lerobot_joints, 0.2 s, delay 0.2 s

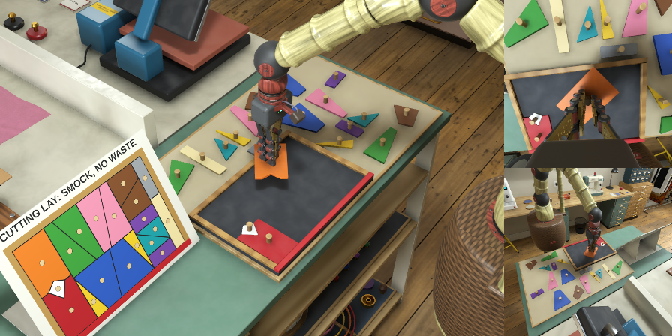R joints -22 18 29 83 0 49 22, 597 227 106, 0 0 -100, 0 -100 0, 11. Torso joints 243. Base. Camera -300 1231 1354, 50 -52 -69, -73 -69 -1
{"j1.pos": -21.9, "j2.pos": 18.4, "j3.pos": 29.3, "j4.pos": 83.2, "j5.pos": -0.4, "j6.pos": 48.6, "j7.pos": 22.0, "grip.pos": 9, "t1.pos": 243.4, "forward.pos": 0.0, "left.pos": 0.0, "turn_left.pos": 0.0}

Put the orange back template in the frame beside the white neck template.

{"j1.pos": -30.1, "j2.pos": 23.0, "j3.pos": 27.4, "j4.pos": 78.0, "j5.pos": 0.3, "j6.pos": 50.7, "j7.pos": -4.4, "grip.pos": 0, "t1.pos": 243.4, "forward.pos": 0.1, "left.pos": 0.2, "turn_left.pos": 0.0}
